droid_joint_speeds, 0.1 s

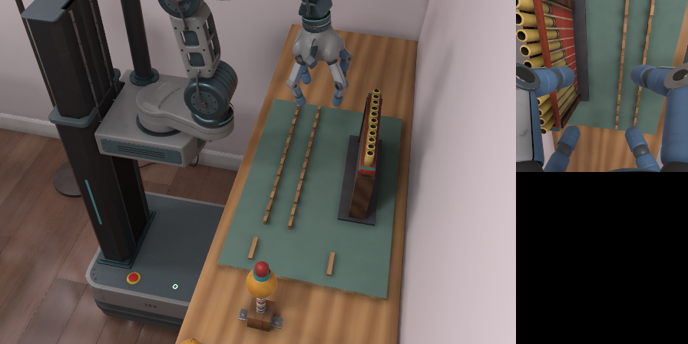R joints 16 -15 -18 101 15 88 -152, 492 -75 1116, 15 -1 -99, -70 71 -12, 90, tips 0 -54 157, 56 0 158, 0 56 157, -54 0 158. Torso joints 534. Base. Camera 552 -1054 1877, -14 67 -73, 98 21 1

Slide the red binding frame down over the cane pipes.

done
